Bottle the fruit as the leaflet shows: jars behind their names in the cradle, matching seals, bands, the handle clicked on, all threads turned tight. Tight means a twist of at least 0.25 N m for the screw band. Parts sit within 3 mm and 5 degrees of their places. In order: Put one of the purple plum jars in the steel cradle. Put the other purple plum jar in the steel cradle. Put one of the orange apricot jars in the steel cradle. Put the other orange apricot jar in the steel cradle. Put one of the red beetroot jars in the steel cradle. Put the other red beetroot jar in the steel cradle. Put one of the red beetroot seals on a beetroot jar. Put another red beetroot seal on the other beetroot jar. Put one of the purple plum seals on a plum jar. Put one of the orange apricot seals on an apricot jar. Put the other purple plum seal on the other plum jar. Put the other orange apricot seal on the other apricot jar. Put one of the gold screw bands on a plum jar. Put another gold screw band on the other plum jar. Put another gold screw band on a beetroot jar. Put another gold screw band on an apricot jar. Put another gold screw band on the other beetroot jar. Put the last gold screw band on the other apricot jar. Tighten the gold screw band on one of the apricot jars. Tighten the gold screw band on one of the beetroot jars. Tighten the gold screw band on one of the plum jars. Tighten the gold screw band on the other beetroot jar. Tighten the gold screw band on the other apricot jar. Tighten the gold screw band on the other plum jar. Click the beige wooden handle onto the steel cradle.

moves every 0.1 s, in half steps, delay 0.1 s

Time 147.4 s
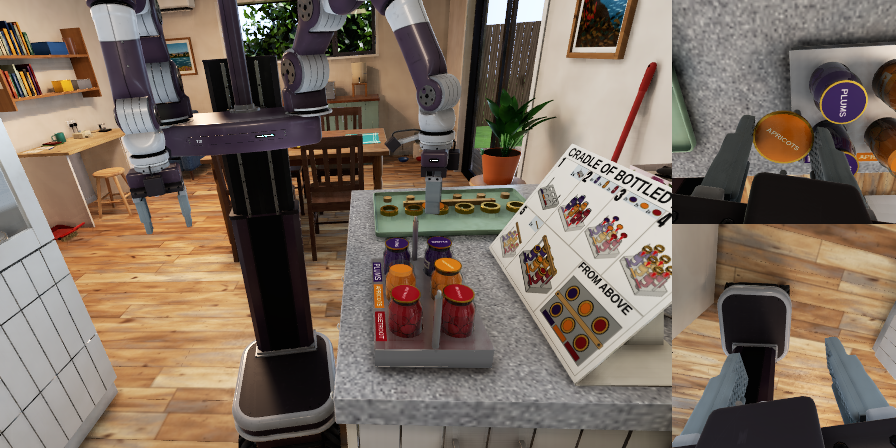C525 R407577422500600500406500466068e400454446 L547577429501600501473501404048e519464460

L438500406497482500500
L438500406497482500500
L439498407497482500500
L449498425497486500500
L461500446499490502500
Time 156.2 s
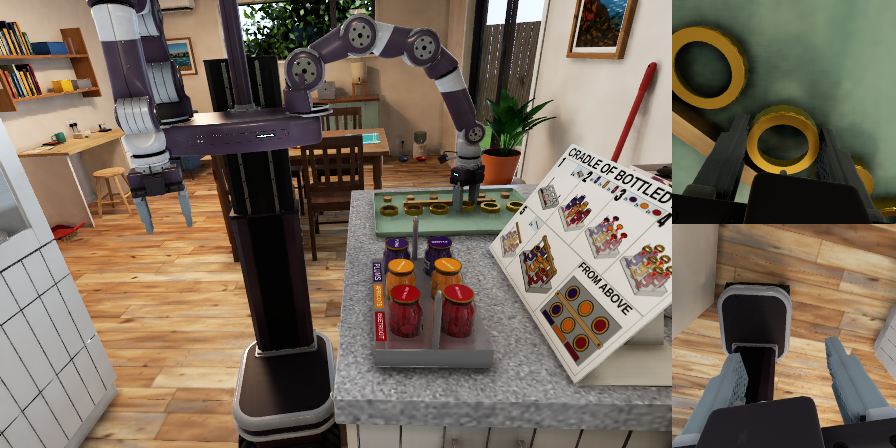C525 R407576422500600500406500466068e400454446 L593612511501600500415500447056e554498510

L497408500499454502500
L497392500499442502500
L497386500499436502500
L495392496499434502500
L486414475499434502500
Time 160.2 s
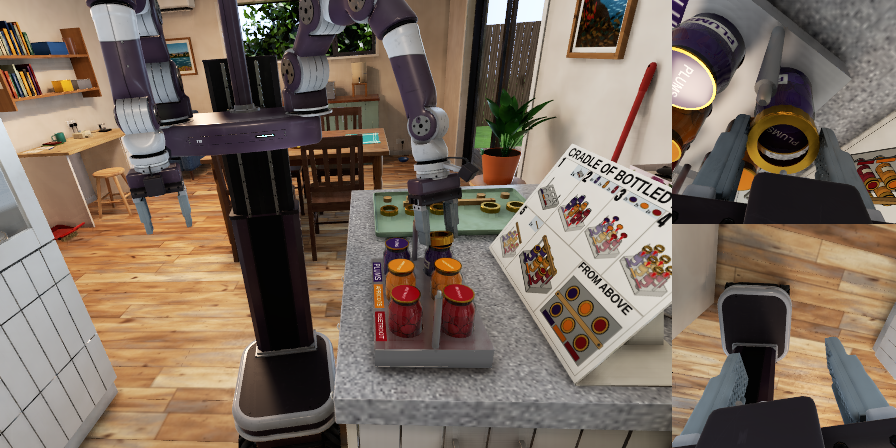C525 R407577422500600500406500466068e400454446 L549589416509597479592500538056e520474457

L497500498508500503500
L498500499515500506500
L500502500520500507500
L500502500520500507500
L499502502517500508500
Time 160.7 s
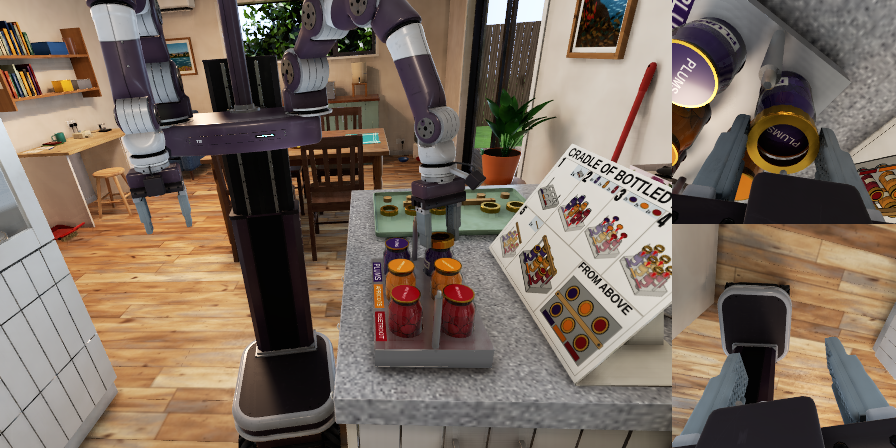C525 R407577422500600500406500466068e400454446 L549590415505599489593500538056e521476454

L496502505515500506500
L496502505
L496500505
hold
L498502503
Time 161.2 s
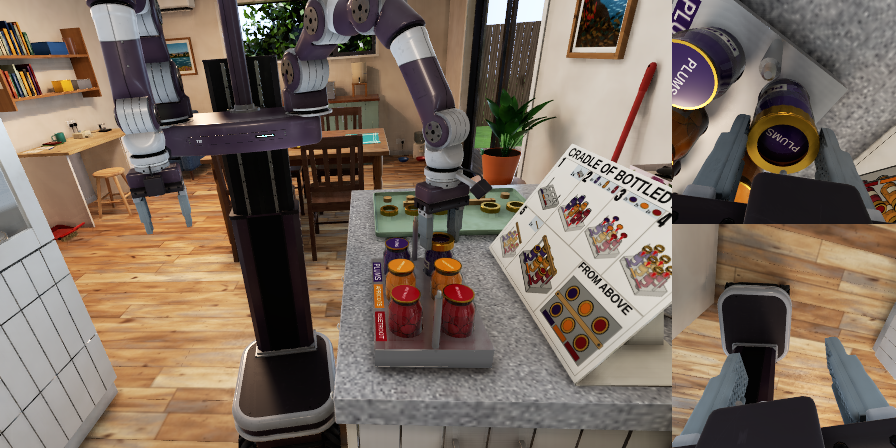C525 R407576422500600500406500466068e400454446 L549591416500600499593500538056e522479451

hold
hold
L498504503501522498500
L498506503501548498500
L498508503501574498500
L498508503501596498500
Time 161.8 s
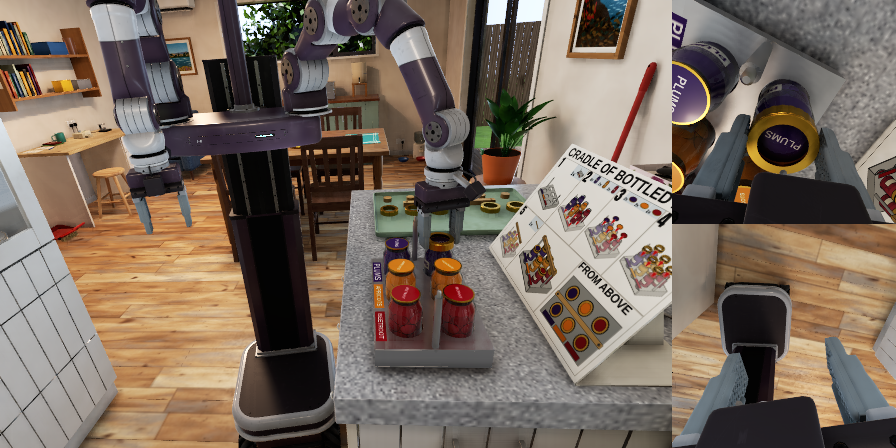C525 R407577422500600500406500466068e400454446 L549591416500600499598500522056e522479451

L498508503501604498500
L498508503501604498500
L498508503501606498500
L498508503501606498500
L498508503501606498500
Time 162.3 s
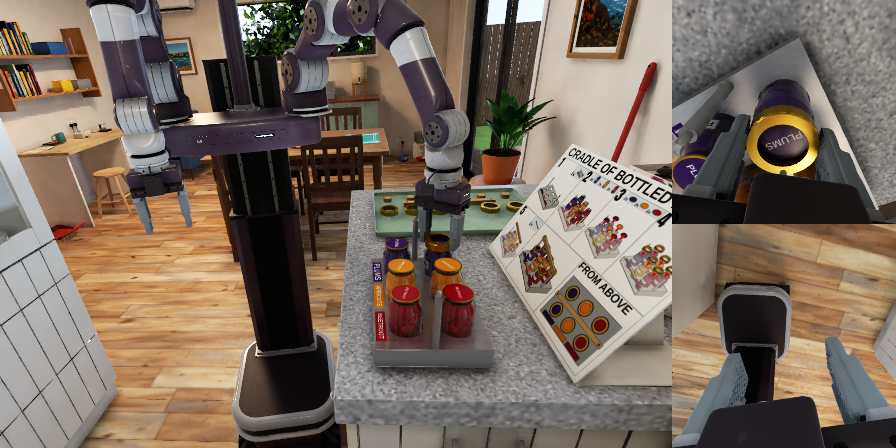C525 R407577422500600500406500466068e400454446 L549591416500600500567499426056e522480451

L496508505500604500500
L496508505502604501500
L496508505503606500500
L496508505501606498500
L496508505500606500500
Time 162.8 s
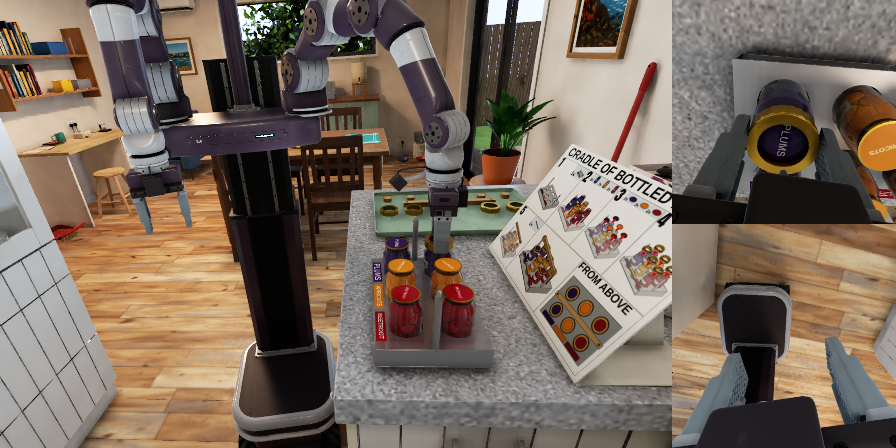C525 R407577422500600500406500466068e400454446 L549591415500600500474500404056e522480451

L498508506503606500500
L497508508503606500500
L498508506501604498500
L498508506501604498500
L498508506501606498500
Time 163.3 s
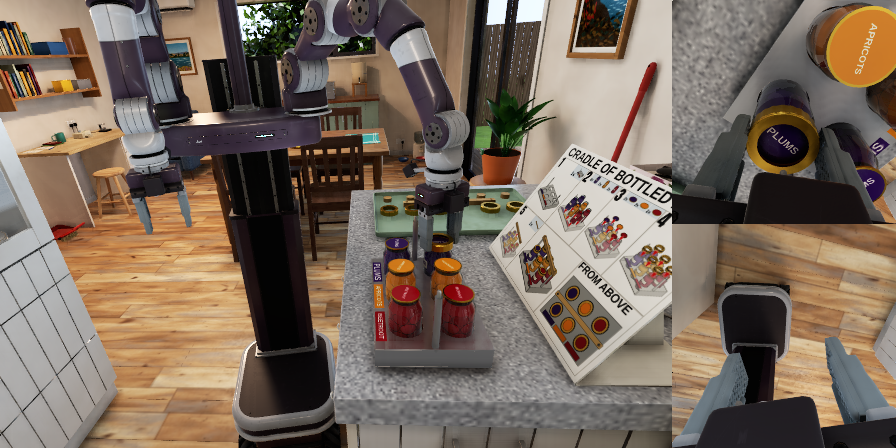C525 R407577422500600500406500466068e400454446 L549591415500600499405500470056e522480451

L498508506501606498500
L499508504502606497500
L499508504502604497500
L501508506501606498500
L501508506501606498500
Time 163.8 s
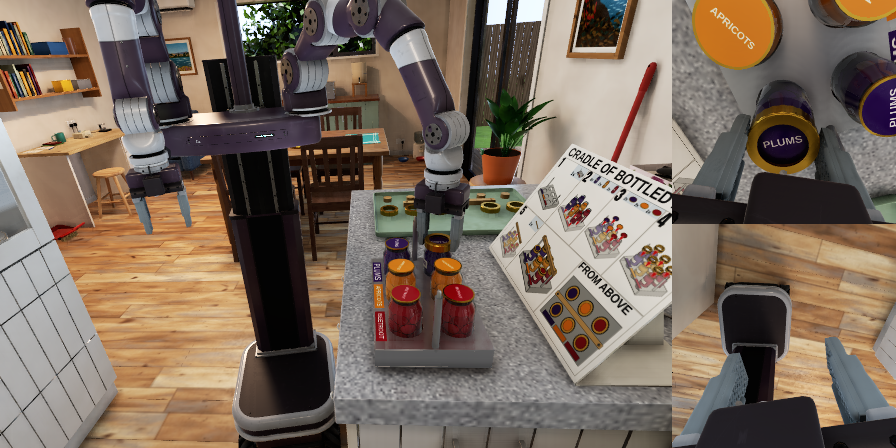C525 R407577422500600500406500466068e400454446 L548591415500600500423500563056e522480451

L501508506500606497500
L499508504500606500500
L500508503500606500500
L500508503500606500500
L500508503500606500500
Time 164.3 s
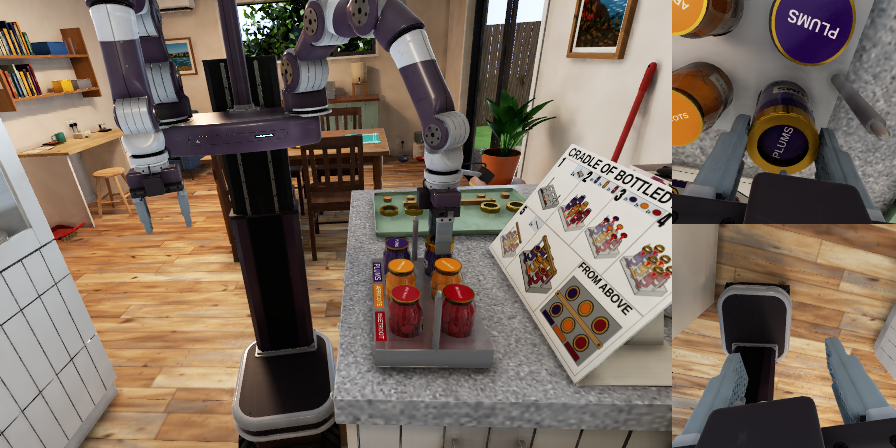C525 R407577422500600500406500466068e400454446 L549592416500600500502500600056e522480451

L499508502500596500500
L499508502500562500500
hold
hold
hold
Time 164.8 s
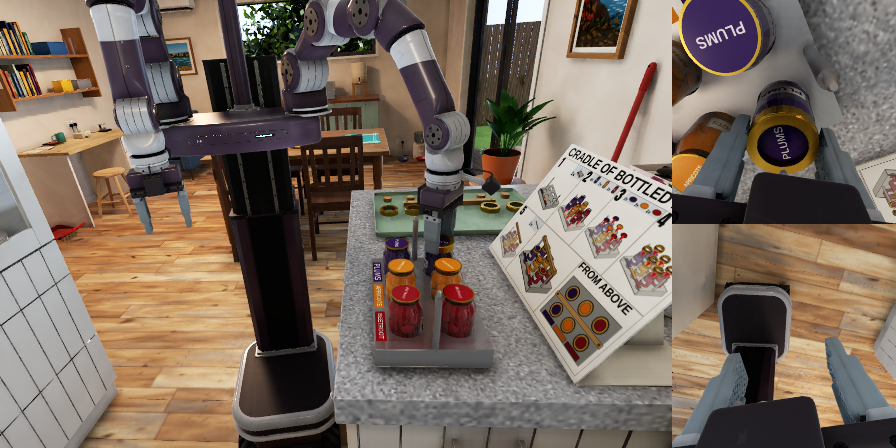C525 R407577422500600500406500466068e400454446 L549592416500600500564500577056e522481451

L498504503500502500512
L498500503500504500500
hold
L498492503
L498482503
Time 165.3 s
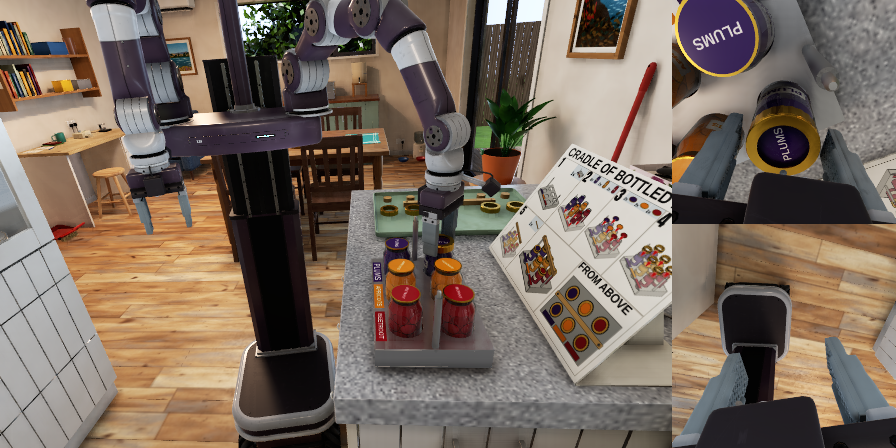C525 R407577422500600500406500466068e400454446 L549592416500600500565500576068e522481451

L498468503498498499500
L499446504500490500500
L504430511500482500503
L519440534500476500500
L537462560500472500500
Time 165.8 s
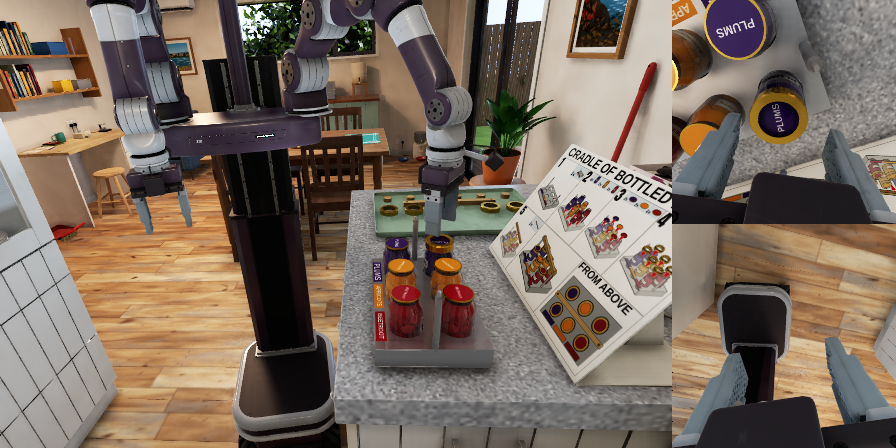C525 R407577422500600500406500466068e400454446 L550580417500600499557500582071e521472454

L552482581502468501500
L558494590502468501500
L559498591501470498500
L559498591501470498500
L559498591501470498500
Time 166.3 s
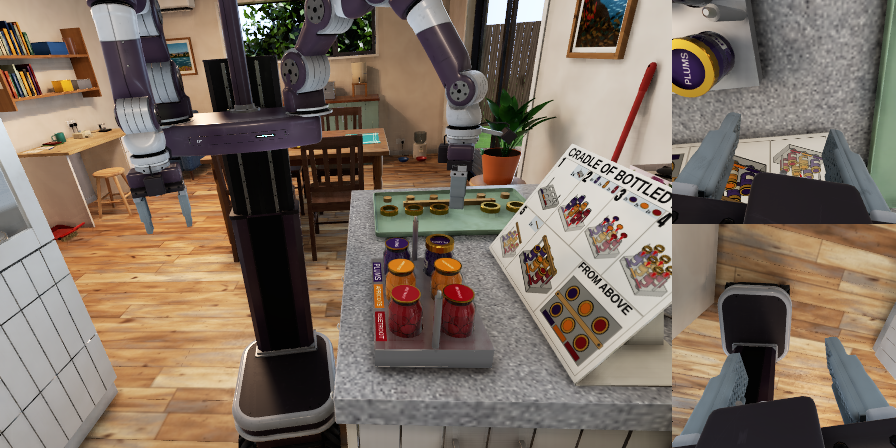C525 R407576422500600500406500466068e400454446 L565576440500600499531501595071e528466467

L560498594501468498500
L558498596501468498500
L560498594502470501500
L560498594502470501500
L561498595501468498500
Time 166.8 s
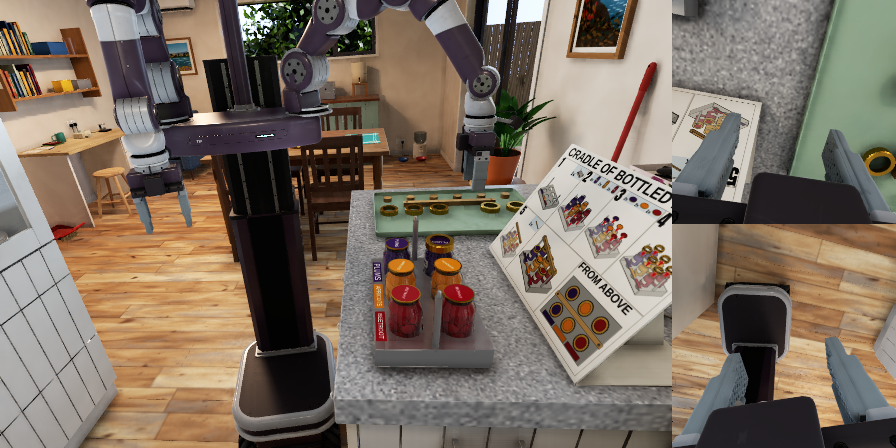C525 R407576422500600500406500466068e400454446 L582576464499600499502501600071e538467481

L560498594501468498500
L558498593501470498500
L560498594501470498500
L560498594501470498500
L560498594501468498500
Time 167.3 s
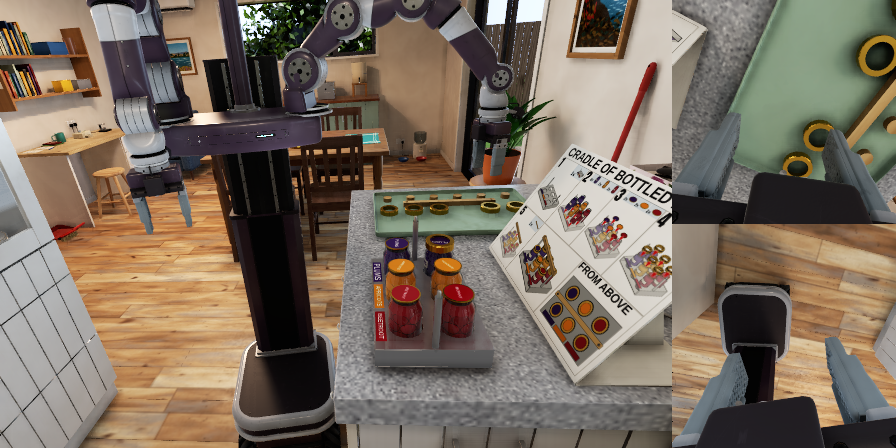C525 R407577422500600500406500466068e400454446 L599576489499600499473501596071e547472496

L558500590501470498500
L549510579501470498500
L539522564502468497500
L523544537502468497500
L506564515501470498500
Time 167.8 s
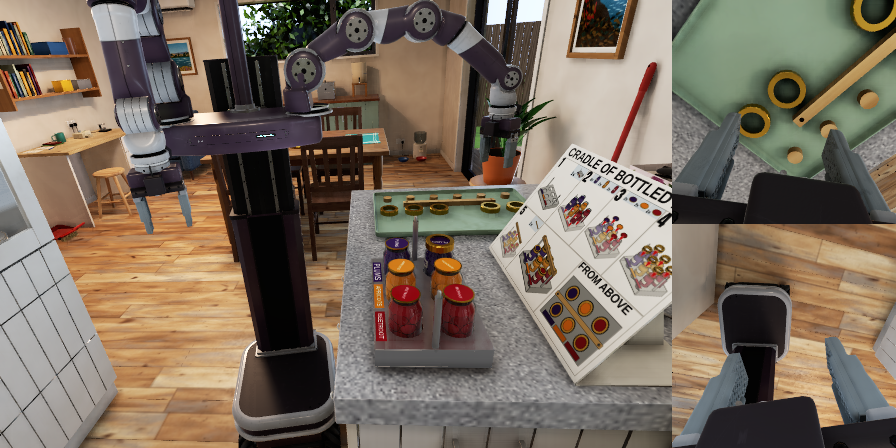C525 R407576422500600500406500466068e400454446 L612580509500600499446500584071e554483508

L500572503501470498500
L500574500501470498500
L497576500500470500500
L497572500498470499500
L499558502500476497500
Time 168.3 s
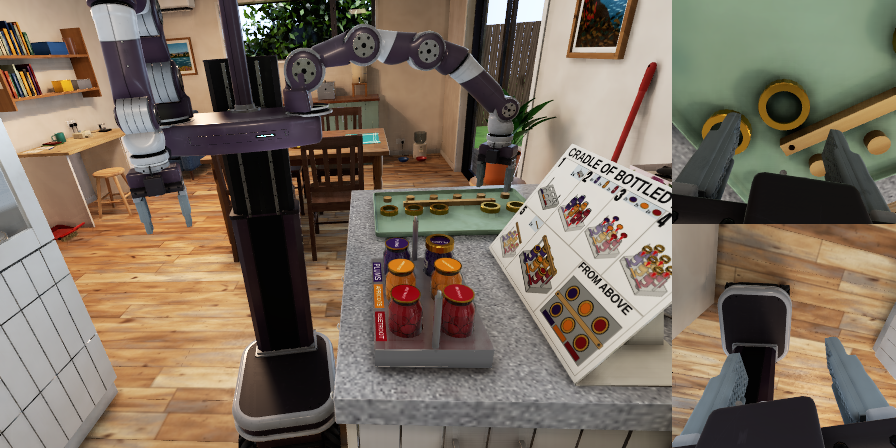C525 R407576422500600500406500466068e400454446 L613600510499600500424499565071e557500509

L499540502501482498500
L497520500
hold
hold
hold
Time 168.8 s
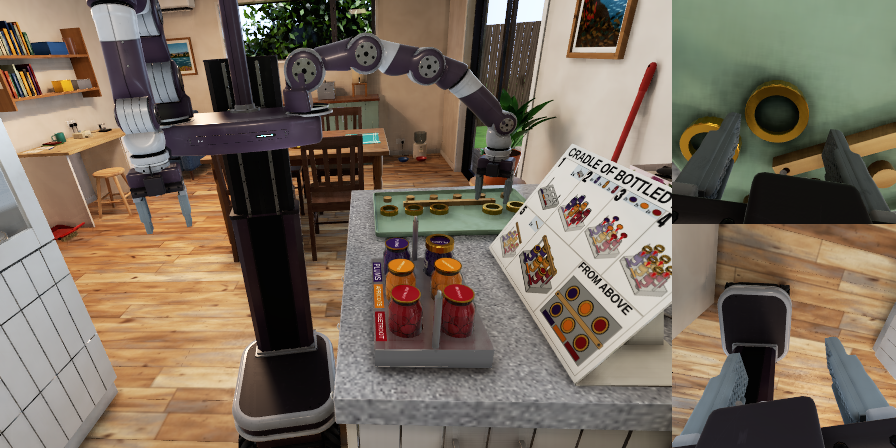C525 R407576422500600500406500466068e400454446 L613608510500600500418500557071e558509509

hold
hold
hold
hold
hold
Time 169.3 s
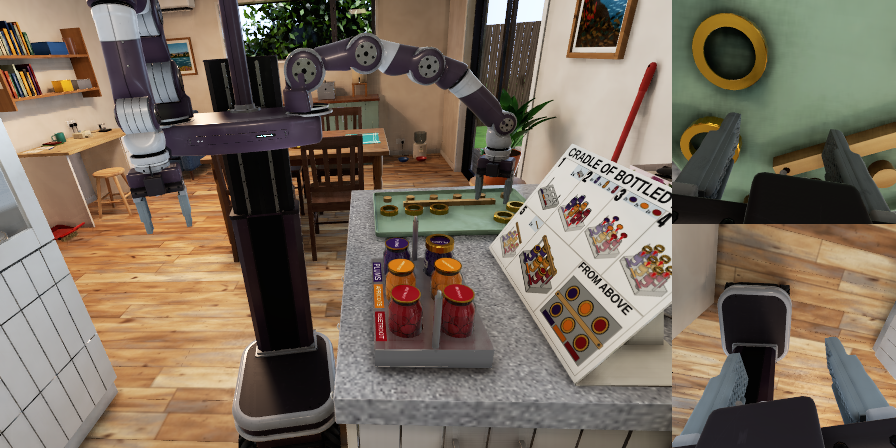C525 R407576422500600500406500466068e400454446 L613608510500600500418500557071e558509509

hold
hold
L498492496498480499500
L500486490498458499500
L502486477500434500500
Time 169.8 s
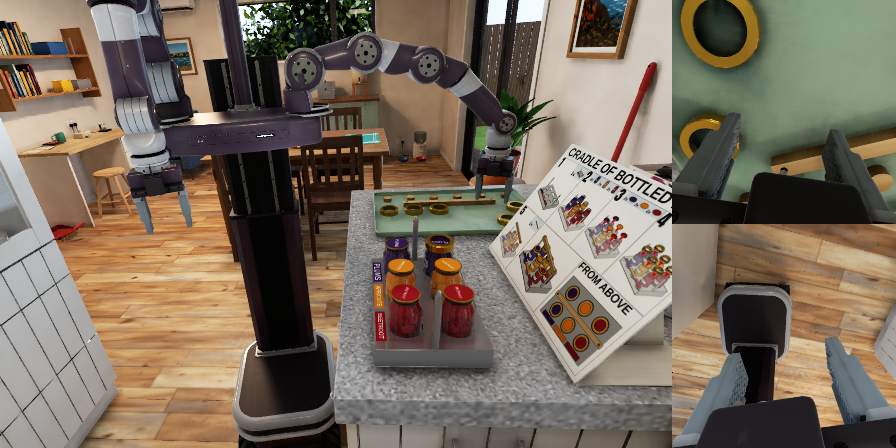C525 R407576422500600500406500466068e400454446 L613607510500600500412500548071e558508509

L504490461500414500500
L506494452500406500500
L506498452500404500500
L506500455498404499500
L505504459498408499500
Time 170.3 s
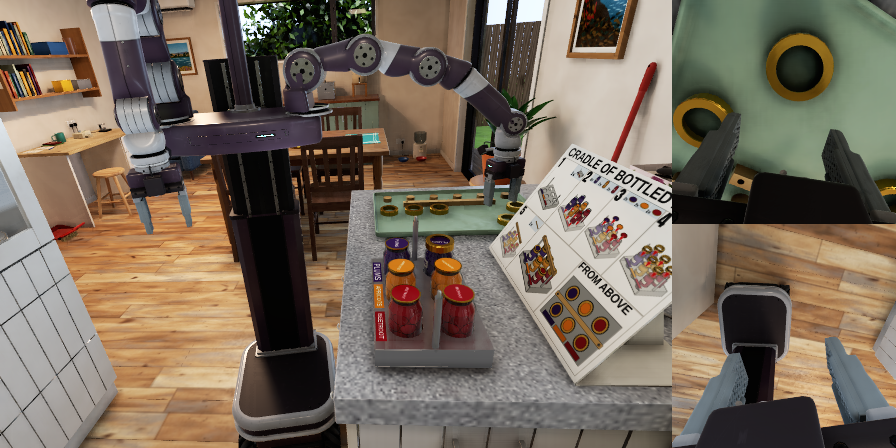C525 R407577422500600500406500466068e400454446 L615606498500600501406500467071e558509503

L502506474498426499500
L498510489498448499500
L498506496498474499500
hold
L498496503500500500500
